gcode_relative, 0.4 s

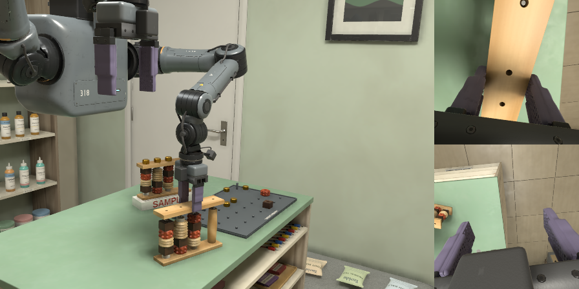R 511 -428 515, 0 0 -100, 0 -100 0, 94. L 382 23 152, 0 0 -100, 91 -41 0, 52. Base. Camera 926 -977 563, -41 89 -20, 90 43 4

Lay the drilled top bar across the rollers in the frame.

T2 G91 G1 X0.2 Y-0.2 Z-10.2 A0.0 B0.0 C0.0 S41.7
